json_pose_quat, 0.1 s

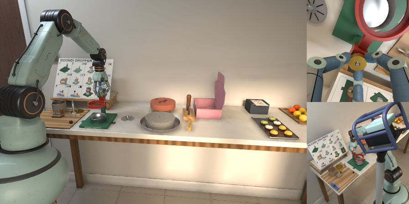R 533 1 154, 0 0 -100, -15 99 0, 24, tips 0 -21 146, 18 10 145, -16 10 145. Base. Camera -555 -659 525, 91 26 -33, 28 -96 0
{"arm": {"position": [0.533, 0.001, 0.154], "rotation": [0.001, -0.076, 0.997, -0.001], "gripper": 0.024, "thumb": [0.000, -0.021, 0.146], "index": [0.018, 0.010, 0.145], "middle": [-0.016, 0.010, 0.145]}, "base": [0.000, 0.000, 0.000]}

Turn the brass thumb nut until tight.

{"arm": {"position": [0.531, 0.001, 0.154], "rotation": [-0.002, 0.168, 0.986, 0.002], "gripper": 0.009, "thumb": [0.000, -0.004, 0.137], "index": [-0.003, -0.001, 0.133], "middle": [0.004, -0.003, 0.132]}}
